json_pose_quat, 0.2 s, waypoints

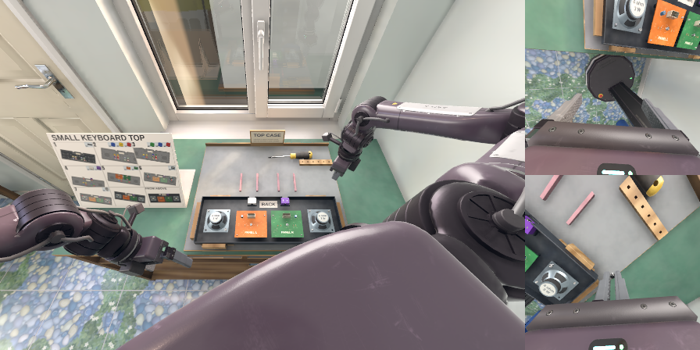R 348 -494 114, 0 0 -100, 37 -93 0, 8. L 329 122 175, -26 -25 -93, -46 -82 35, 110. Base. Head -30 55. Camera 117 -38 732, 49 -29 -82, -50 -87 0
{"right": {"position": [0.348, -0.494, 0.114], "rotation": [0.002, 0.982, 0.191, 0.001], "gripper": 0.008}, "left": {"position": [0.329, 0.122, 0.175], "rotation": [0.159, 0.949, -0.256, -0.093], "gripper": 0.110}, "base": [0.000, 0.000, 0.000], "head": [-0.524, 0.960]}

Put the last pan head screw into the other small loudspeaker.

{"right": {"position": [0.313, -0.466, 0.116], "rotation": [0.001, 0.943, 0.334, 0.002], "gripper": 0.000}, "left": {"rotation": [0.160, 0.949, -0.256, -0.093]}, "base": [0.000, 0.000, -0.001]}
